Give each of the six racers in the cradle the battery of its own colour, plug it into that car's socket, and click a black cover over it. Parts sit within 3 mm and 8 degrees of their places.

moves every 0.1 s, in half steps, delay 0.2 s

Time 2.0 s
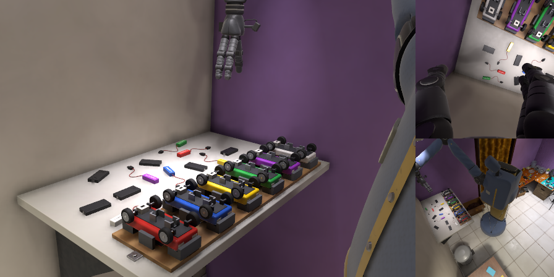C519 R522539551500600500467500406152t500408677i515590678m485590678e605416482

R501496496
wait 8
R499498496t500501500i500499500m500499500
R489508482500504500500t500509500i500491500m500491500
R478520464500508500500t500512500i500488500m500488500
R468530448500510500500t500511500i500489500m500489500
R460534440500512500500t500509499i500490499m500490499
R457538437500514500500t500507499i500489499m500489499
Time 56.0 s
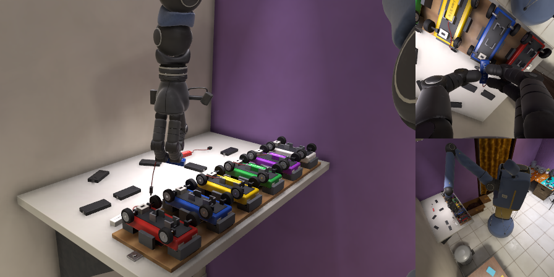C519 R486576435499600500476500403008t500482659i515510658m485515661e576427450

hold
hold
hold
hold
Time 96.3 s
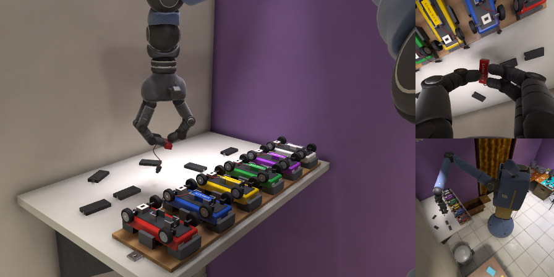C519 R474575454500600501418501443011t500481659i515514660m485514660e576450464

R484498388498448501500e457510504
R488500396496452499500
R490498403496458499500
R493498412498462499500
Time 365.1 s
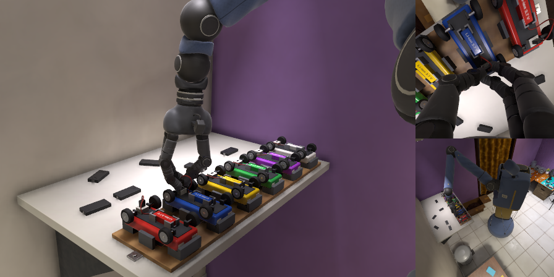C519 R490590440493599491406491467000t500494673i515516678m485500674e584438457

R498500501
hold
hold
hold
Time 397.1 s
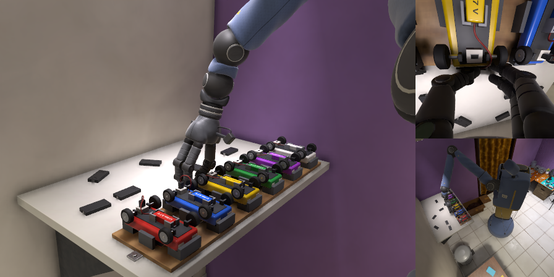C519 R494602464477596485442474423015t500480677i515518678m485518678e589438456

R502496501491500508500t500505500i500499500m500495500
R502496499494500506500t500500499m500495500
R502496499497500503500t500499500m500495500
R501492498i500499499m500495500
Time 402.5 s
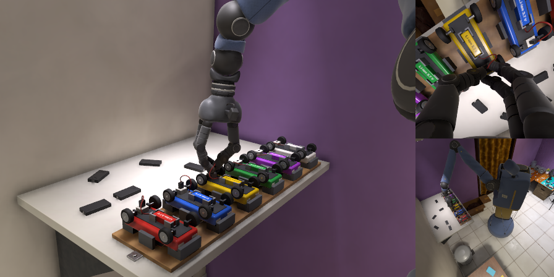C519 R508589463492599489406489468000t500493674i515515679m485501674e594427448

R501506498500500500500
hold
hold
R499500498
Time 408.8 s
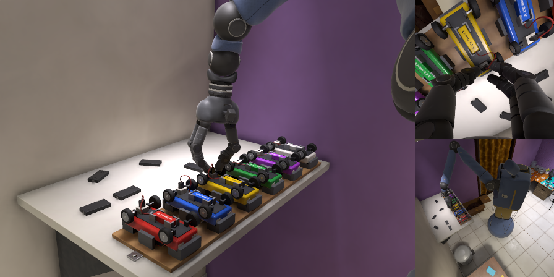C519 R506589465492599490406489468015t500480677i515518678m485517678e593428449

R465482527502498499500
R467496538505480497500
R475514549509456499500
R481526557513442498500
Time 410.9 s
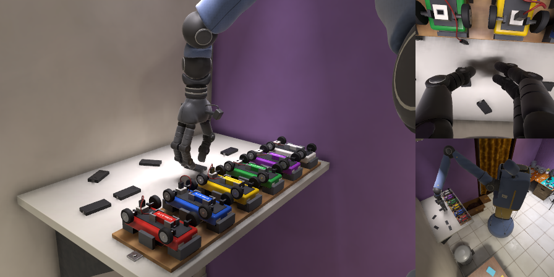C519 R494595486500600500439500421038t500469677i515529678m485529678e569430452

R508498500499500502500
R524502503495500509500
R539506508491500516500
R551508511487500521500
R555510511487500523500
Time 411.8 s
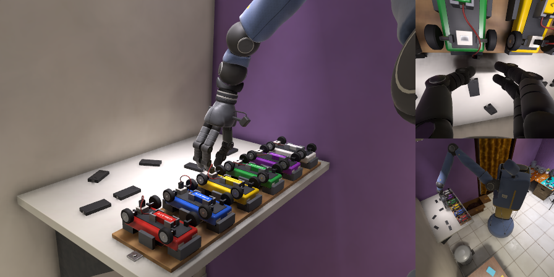C519 R509600488478597488441477423038t500469677i515530678m485529678e593434453

R509510492500500500500
R503500497
hold
hold
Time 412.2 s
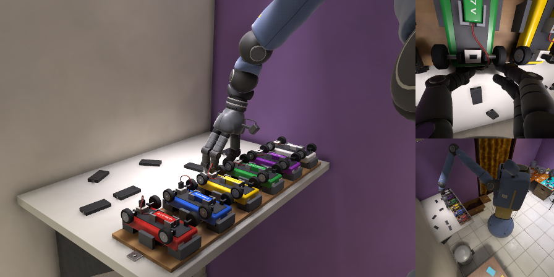C519 R511603487477597487441476423038t500469677i515530678m485529678e595436454

R500498500t500506500i500494500m500494500
hold
R500498500t500506500
Rt500506500i500494500m500494500
Rt500506500i500494500m500494500
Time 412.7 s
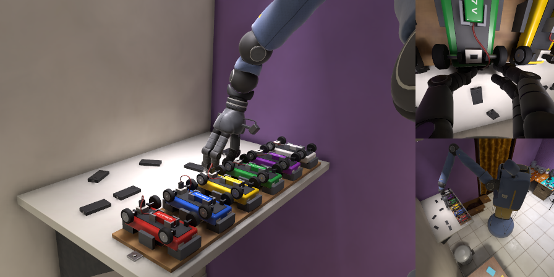C519 R511603488477597488441476423027t500475677i515524678m485524678e595436454

Rt500506500i500494500m500494500
R502496499497500503500t500506500i500494500m500494500
R502498499494500505500t500506500i500494500m500494500
R502498499492498506500t500506500i500494500m500494500
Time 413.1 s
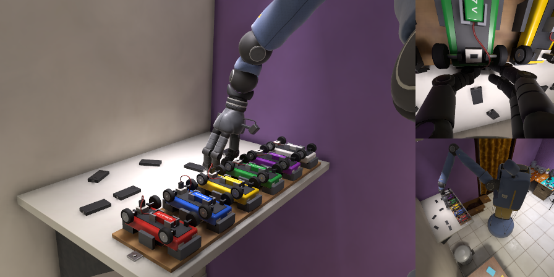C519 R511603488477596487441475423014t500481677i515518678m485518678e595436454

R502498499491498508500t500506500i500494500m500494500
R504496501491500508500t500501499i500499499m500494499
R502496501494500505500m500494500
R502496499498500501500t500508497i500492497m500495498
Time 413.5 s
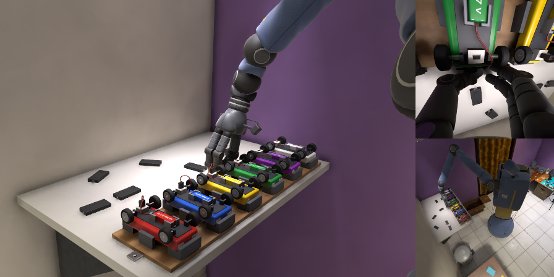C519 R511603488472594481444468424004t500486678i515515679m485511678e599439455

R499494498t500516494i500486495m500492496
R499486498t500521491i500482493m500489494e493500502
R500484500t500517492i500481492m500491495e494498500
R500488500i500479491m500492496e495502503
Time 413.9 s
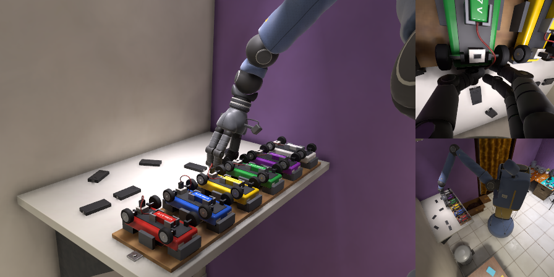C519 R511601488471594480444466424000t500491675i515516679m485503675e599438454

R501494498e496508507
Re496508507
Ri500478491
R501498498500502500500t500513494i500482492m500495497
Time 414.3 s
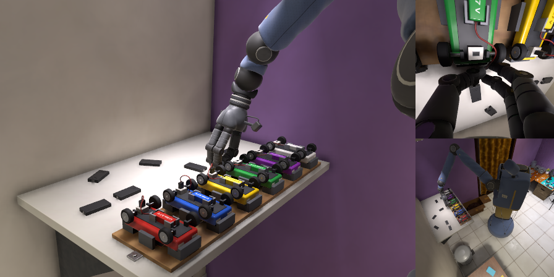C519 R511600488471594480444466424000t500491675i515515679m485503675e599437454

R500498500499506496500t500510496i500484494m500497499
R500498500500512492500t500508497i500485495m500498500
R500500500501516490500t500506498i500486495m500499500
R500500500502516488500t500506498i500487495m500500499
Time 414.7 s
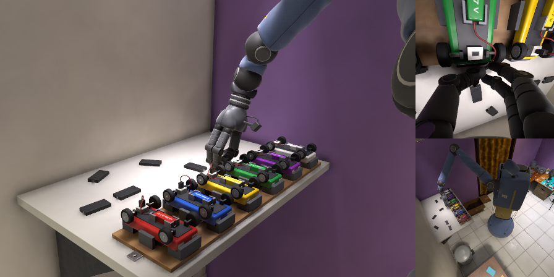C519 R511601488473594481439468427000t500491676i515516679m485503675e598437454

R500500500500516487500t500505498i500488495m500500499
R498500499500516487500m500501500
R500500500502516488500t500505498
R500500500503516489500t500504498
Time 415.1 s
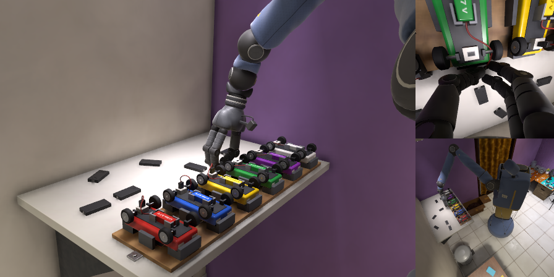C519 R511602489480597484428474435000t500490676i515515679m485504675e595437455

R500500500503516489500
R500500500502516488500i500489496
R499500502501516490500
R500500500503516490500i500489496
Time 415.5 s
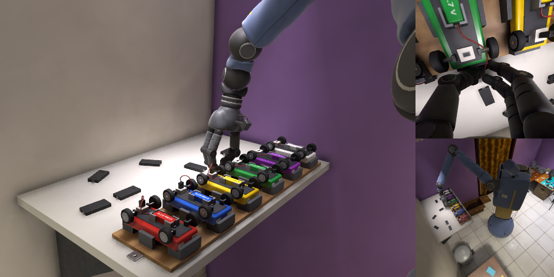C519 R511602489486598487419482444000t500489676i515515679m485505676e591437455

R500500500503516490500
R501500498503514490500
R500504500502508494500
R501508498
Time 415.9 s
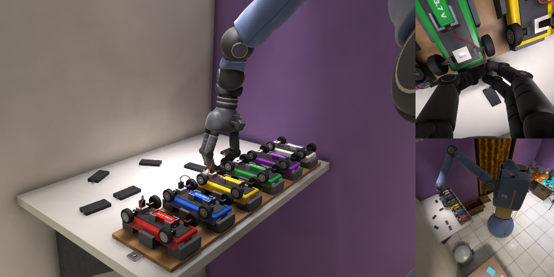C519 R511603490492599490412489454000t500489676i515515679m485505676e588438456

R501506498
R501506496
R500506494
R499506491
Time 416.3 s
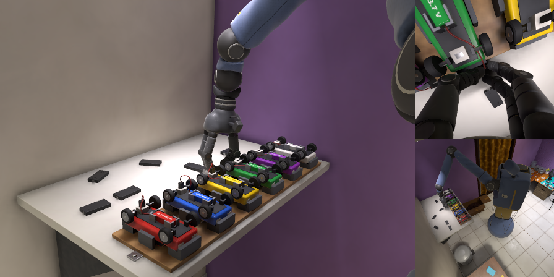C519 R511604490493599490412489454000t500490676i515515679m485505676e587439457

R497506491
R497504491
R497504491t500503499m500501500
hold
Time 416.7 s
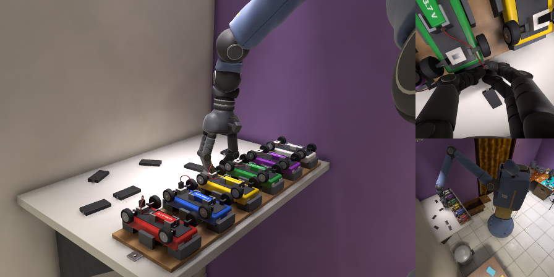C519 R510604489493599491412489454000t500490676i515514679m485505676e586439457

R500498492
R500494492
hold
hold
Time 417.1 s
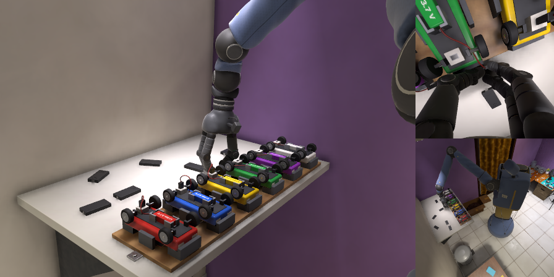C519 R509604488493599490412489454000t500488676i515514679m485505676e586439457

hold
R504472499499498502500t500507498i500488495m500498500
R508446500499494502500t500513495i500483493m500494498
R518426501499488504500t500517492i500480490m500491496
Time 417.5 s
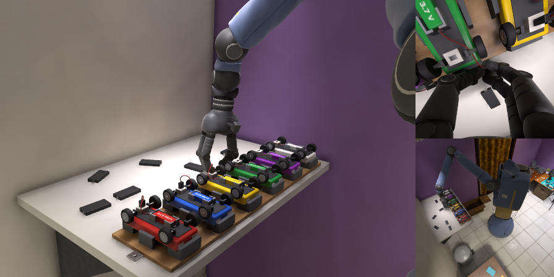C519 R510602488493599490412489454000t500488676i515514679m485505676e587437456

R527426500498486506500e523458467
R542440494499498502500i500479490e527462466
R554458487501514498500m500494497e532470470
R563480479502528492500i500478490
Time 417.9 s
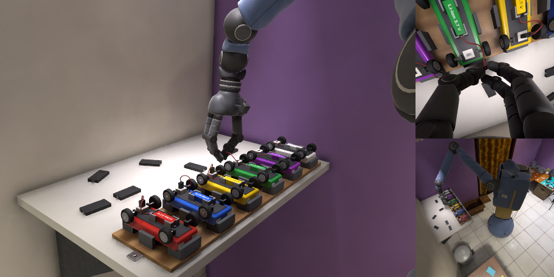C519 R515588488491599490415487449000t500490676i515514679m485502674e593427448

R561498477505534491500
R544514478502526492500
R526520485501512496500
R511514491
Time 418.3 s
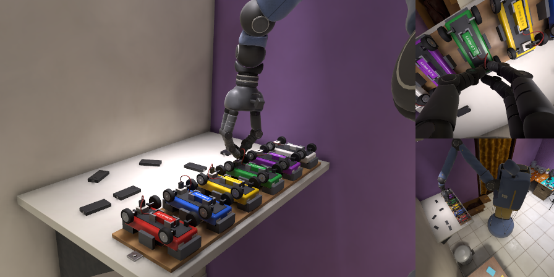C519 R527587484494600493406492467000t500490676i515514679m485502674e600423443

hold
R501496498
hold
hold
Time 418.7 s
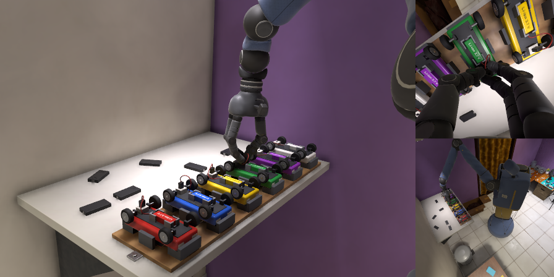C519 R528589483495600493406493468000t500490676i515514679m485502674e600424444

R501500502
R501502504
R496500505
R493498504
R493498504
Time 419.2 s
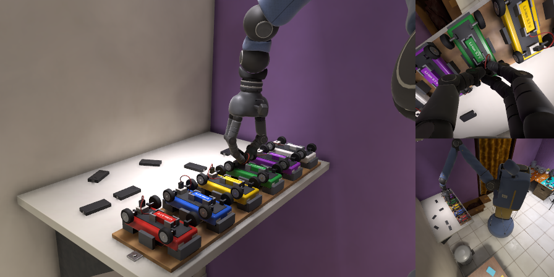C519 R528590484495600493406493468000t500490676i515514679m485502674e600425444

R493498504
R492498506
R494494505
R498490501
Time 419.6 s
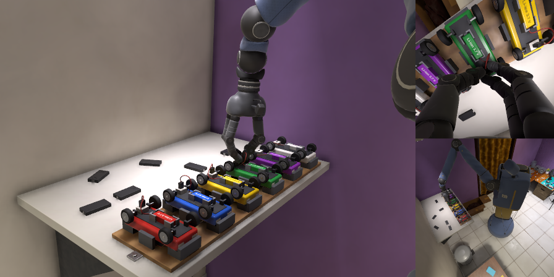C519 R526590486495600493406493468000t500490676i515514679m485502674e598425445

R500486500497500503500
R502484501492500506500
R504486501494500506500
R502494499497500503500
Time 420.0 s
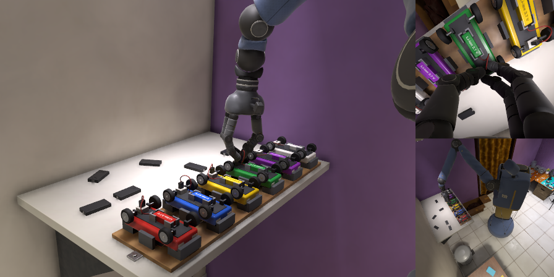C519 R526588486493599491406490468000t500490676i515514679m485502674e600425445

hold
hold
R501496498
R501498498t500523488i500471485m500487494
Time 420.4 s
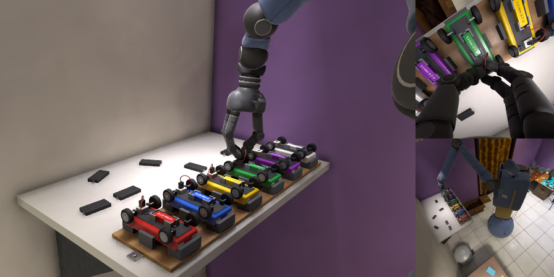C519 R526588486492599489406489468000t500490676i515514679m485502674e601426445

R501506498t500528484i500467482m500483491
R498510499t500529484i500466482
R498510499i500466481
R501508498
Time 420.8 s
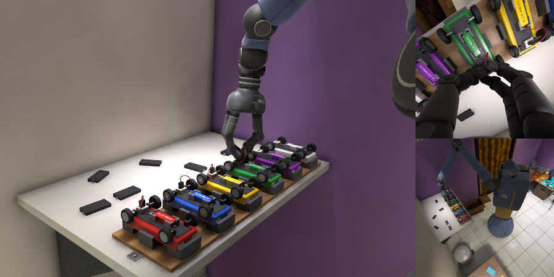C519 R526589487492599489406489468000t500491676i515514679m485500674e601426446

hold
hold
hold
R500500500
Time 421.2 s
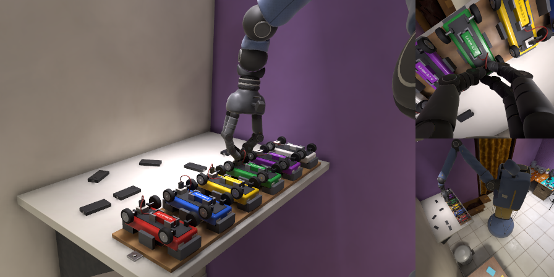C519 R526589486492599489406488468000t500491676i515514678m485500674e601427446

R500496500
R498498501
R495498503
R492498506
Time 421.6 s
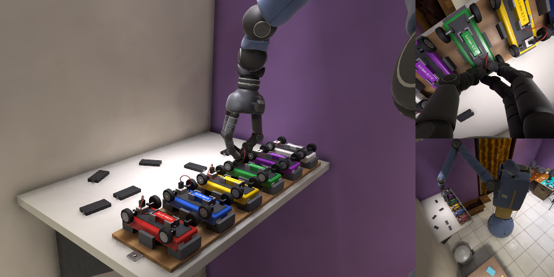C519 R525589487492599489406489468000t500491676i515514678m485500674e601427446

R490498505
R492498506499498502500
R494498505
hold
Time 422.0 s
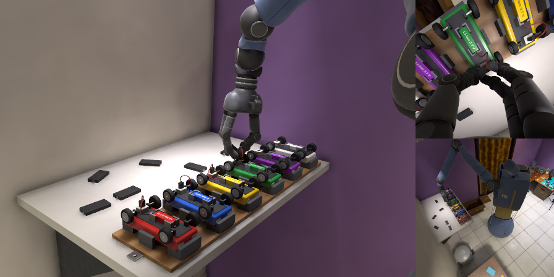C519 R524589488492599488406488467000t500491676i515514678m485499674e600427447

hold
R502500499
R507500496
R506502494
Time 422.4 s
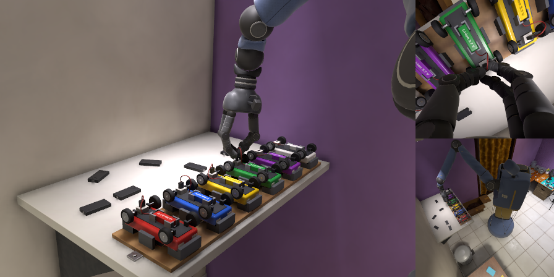C519 R524589488491599488406488467000t500491676i515514678m485499674e600428447

R502502492
hold
R501504498
hold
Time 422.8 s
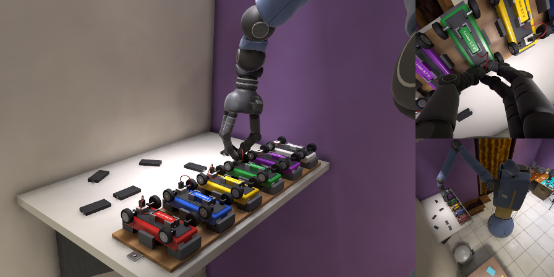C519 R524589488491599488406488467000t500491676i515514678m485499674e600428447

hold
R501504498
R501506498499502502500
R501508496
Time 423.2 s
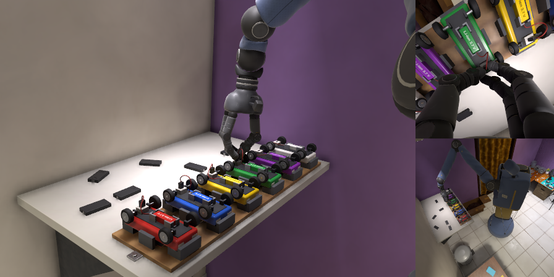C519 R524589488491599488406487467000t500491676i515514678m485499674e600428447

R500508494
R502508494
R502510494
hold
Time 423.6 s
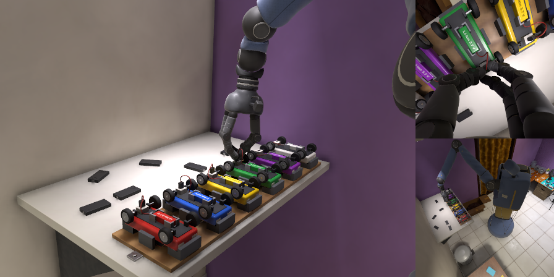C519 R524589488490599488406487468000t500491676i515514678m485499674e601428447

hold
R501512496t500527485i500465481
R502514494
R502518494501500498500t500531480i500470486
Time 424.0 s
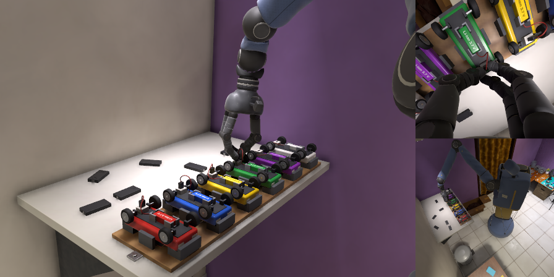C519 R524590488490599488406486468000t500491676i515514678m485499674e601428447

R502520494503500497500
R502522494
R502518494503500497500
R502520494503500497500
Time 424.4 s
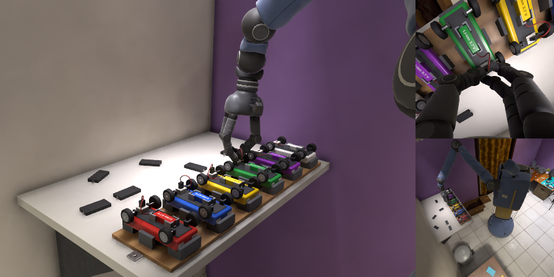C519 R524591488491599489406488468000t500493674i515515679m485500674e600429447

hold
R501514496
R501508496
R500504494
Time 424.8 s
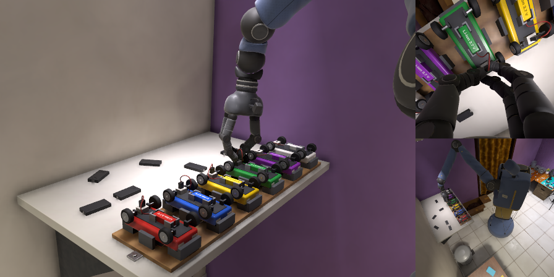C519 R524590488492599490406489468000t500493674i515515679m485500674e600429447

R500500494
R499498496t500528483i500468484
R501498496
hold
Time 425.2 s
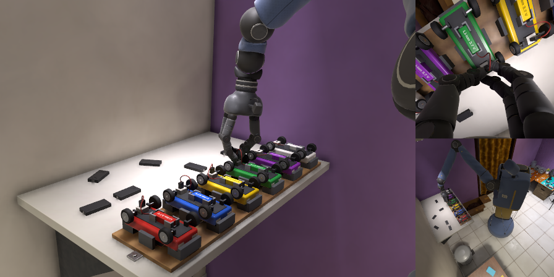C519 R524590488492599490406489468000t500493674i515516679m485500674e600428447

hold
R506500495t500526484i500469485m500486492
R509500492t500522489i500473488m500490495
Rt500516492i500477490m500494497
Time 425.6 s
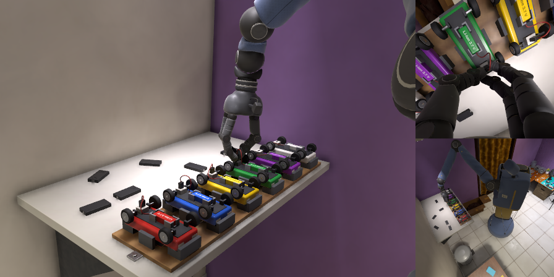C519 R525590487492599490406489468000t500493674i515516679m485500674e600428447

R502500499t500511495i500482493m500498499
R501500498t500508497i500485494m500501500
R501500498t500506498i500486495m500501501
Rt500505498i500487495m500502501
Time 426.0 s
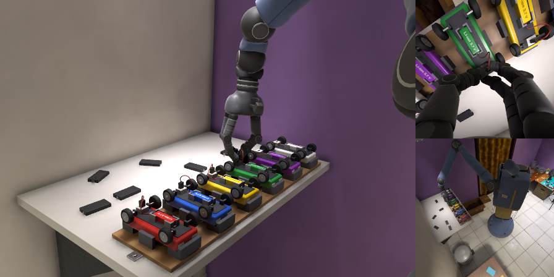C519 R525590487492599490406489468000t500493675i515516680m485502674e600427447

Rt500505499i500488496
Rt500504499i500489496m500503501
hold
Rt500503499i500492497m500502501
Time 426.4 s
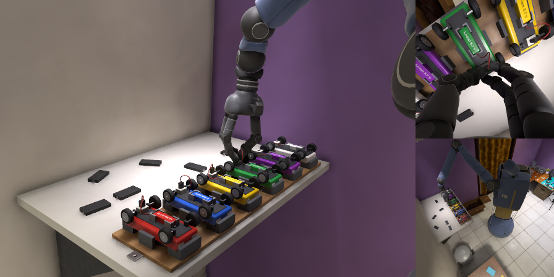C519 R525590487492599490406489468000t500492675i515516680m485503675e600427447

R501500498t500501499i500497499m500500501
R501498498t500499500i500501500m500500499
Rt500498500i500502500m500502500
Rt500496500i500503500m500504500
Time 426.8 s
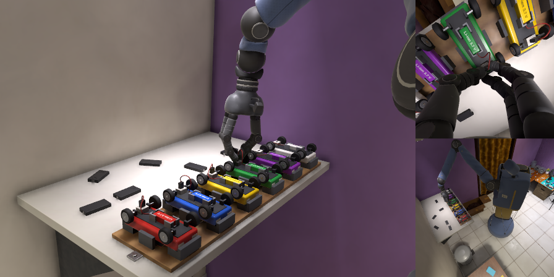C519 R525590487492599490406489468000t500491675i515518680m485502674e600427447

R499494498502494501500t500495500i500503499m500506501
R494490498501488502500t500492501i500504499m500511502
R494490498499486502500t500493501i500500498m500510502
R499492498499488504500i500498499m500509502
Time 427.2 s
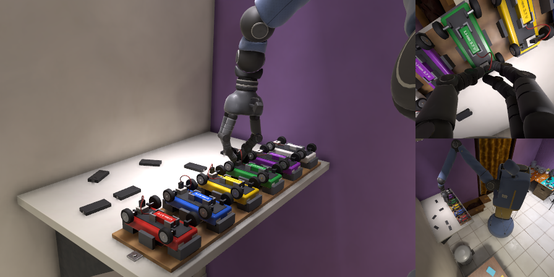C519 R524589487492599490408489464006t500486676i515521679m485508675e600427446

R501494498499492502500i500497499
Rt500499500m500503501
Rt500499500i500498500m500502501
hold
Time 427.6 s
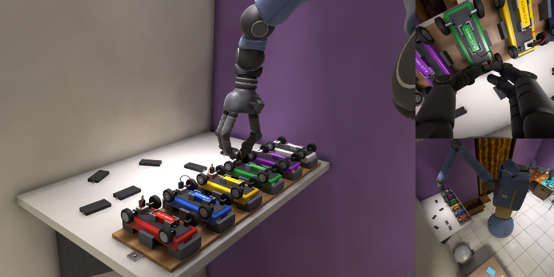C519 R524589487492599489410488458014t500481676i515519678m485517677e599426446

hold
R499496496505502497500
R499496491514504490500
R499498489516502488500
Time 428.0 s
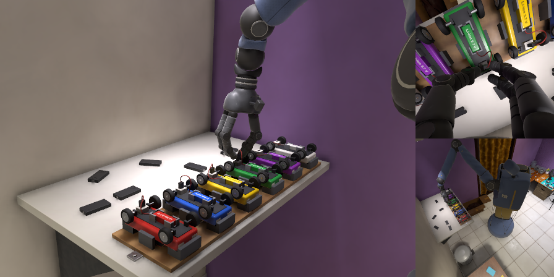C519 R524589487493599492409490459015t500481676i515518678m485518678e599426446

hold
hold
hold
hold
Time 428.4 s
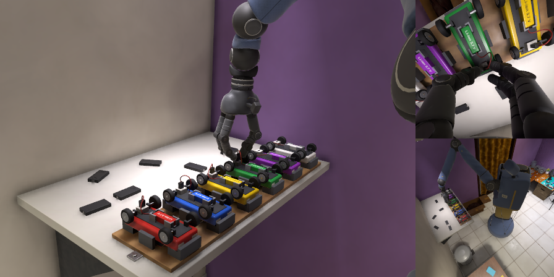C519 R524589486497600497409497459015t500481676i515518678m485518678e595424445

hold
hold
R503494497
hold
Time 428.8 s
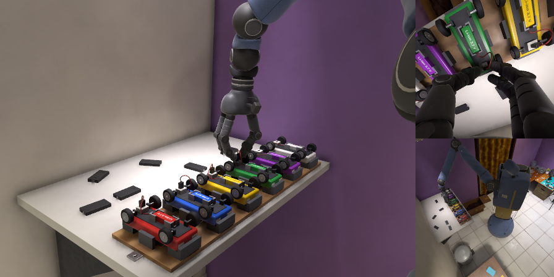C519 R524589486497600497409496459015t500481676i515518678m485518678e595424445

hold
R501498498
hold
Rt500504500i500495500m500496500
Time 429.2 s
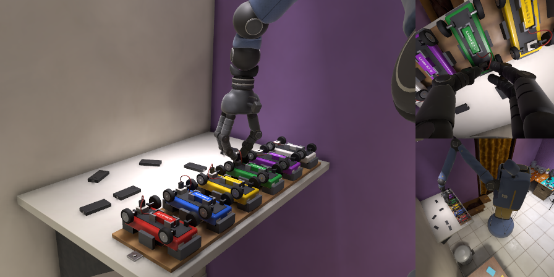C519 R524588486497600497409496459015t500481676i515518678m485518678e595424445

hold
Rt500504500i500494500m500495500
Rt500504500i500494499m500495500
Rt500499500i500499499m500495500
